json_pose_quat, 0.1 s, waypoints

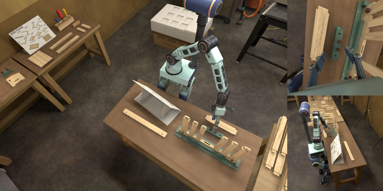R 280 480 112, 28 12 -95, 88 38 30, 76. Base. Camera 956 412 1353, -42 -37 -83, -53 84 -11
{"arm": {"position": [0.280, 0.480, 0.112], "rotation": [0.086, 0.544, 0.825, 0.127], "gripper": 0.076}, "base": [0.000, 0.000, 0.000]}

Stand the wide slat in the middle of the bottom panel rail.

{"arm": {"position": [0.257, 0.496, 0.105], "rotation": [-0.024, 0.622, 0.765, 0.166]}}
